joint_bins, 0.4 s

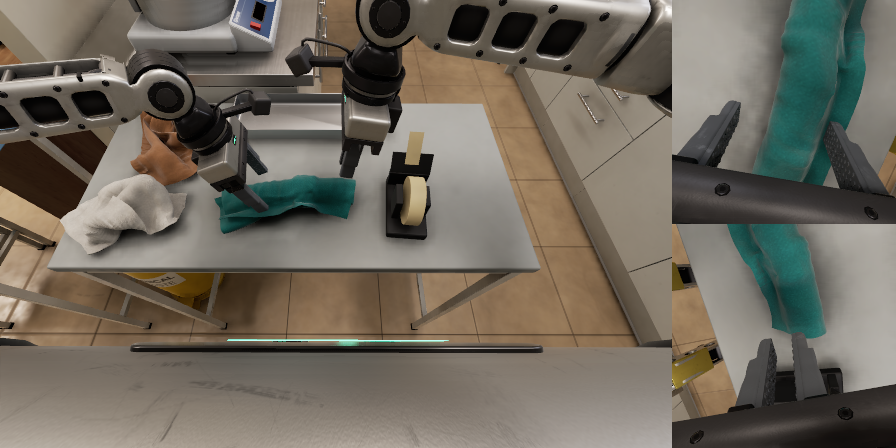R joints 82 25 -86 103 90 -84 -12, 388 -17 916, -9 17 -98, 100 0 -9, 16. L joints 76 51 -94 111 86 -63 -23, 397 136 844, 0 -32 -95, -99 -14 5, 75. Torso joints 399. Base. Head 0 62. Camera 104 0 1253, 47 0 -88, 0 -100 0

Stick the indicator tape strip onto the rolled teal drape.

128 128 128 128 128 128 128 37 120 125 123 131 109 136 138 175 128 128 128 128 128 128
